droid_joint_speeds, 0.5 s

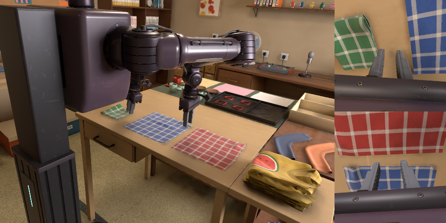R joints 93 33 -109 97 -72 -1 58, 477 -139 858, 1 0 -100, -99 -10 -1, 36. L joints 98 29 -123 107 -72 -5 150, 422 181 835, 2 22 -98, -28 -94 -21, 20. Torso joints 726. Base. Camera -388 -655 1332, 74 55 -39, 61 -79 6

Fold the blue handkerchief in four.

[-0.01, -0.16, -0.04, -0.13, 0.04, 0.01, -0.27, 0.67, 0.05, -0.03, -0.06, 0.08, 0.13, 0.00, -0.61, 0.82, 0.005, 0.000, 0.000, 0.000]
